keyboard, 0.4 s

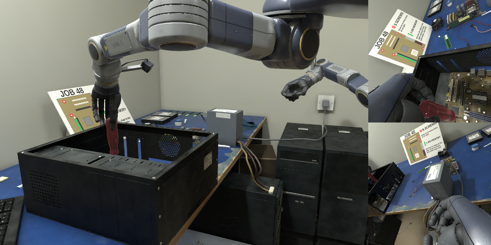R 463 193 1225, -31 49 -81, -86 22 46, 7, tips 17 31 106, 18 63 108, 6 44 74, -10 40 66, -21 39 59. L -210 199 814, -5 100 -5, 27 -4 -96, 23, tips 15 -30 124, 22 -67 125, 4 -68 125, -13 -62 121, -28 -65 109. Base. Camera 411, 0 24 97, 100 2 0

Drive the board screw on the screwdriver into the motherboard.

L> d1 f1 w1 q31 x15
